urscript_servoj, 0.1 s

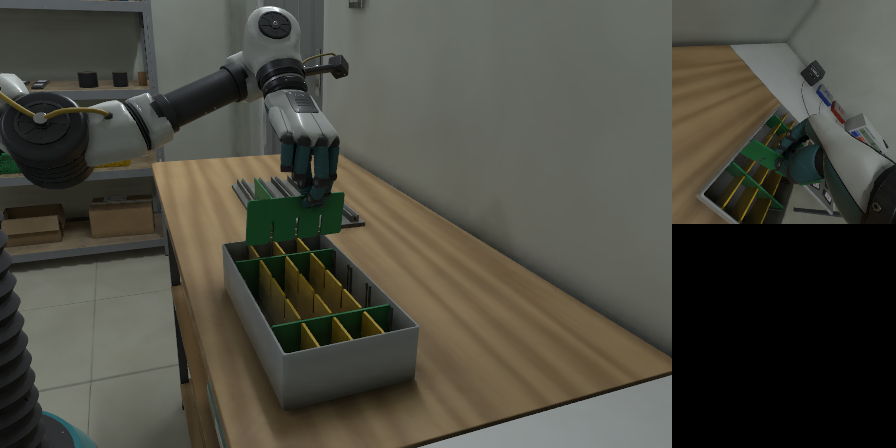R joints 31 49 78 2 -111 77, 390 -659 153, -9 -3 -100, -23 -97 5, 0, tips 15 40 124, 24 53 125, 7 54 125, -10 43 56, -22 42 51. Torso joints 312. Base. Camera -80 -1157 375, 68 65 -35, 70 -72 2
servoj([0.5460, 0.8588, 1.3623, 0.0351, -1.9357, 1.3372])
rq_move(255)
set_thumb([0.015, 0.040, 0.124])
set_index([0.024, 0.053, 0.125])
set_middle([0.007, 0.054, 0.125])
set_ring([-0.010, 0.043, 0.056])
set_little([-0.022, 0.042, 0.051])
set_torso([0.312])
set_base([0.000, 0.000, 0.0000])

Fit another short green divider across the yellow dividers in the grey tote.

servoj([0.5858, 0.9047, 1.1794, 0.0340, -1.8608, 1.3701])
rq_move(254)
set_thumb([0.017, 0.051, 0.120])
set_index([0.022, 0.048, 0.123])
set_middle([0.006, 0.048, 0.122])
set_ring([-0.011, 0.042, 0.056])
set_little([-0.021, 0.041, 0.051])
set_base([0.000, 0.000, -0.0001])
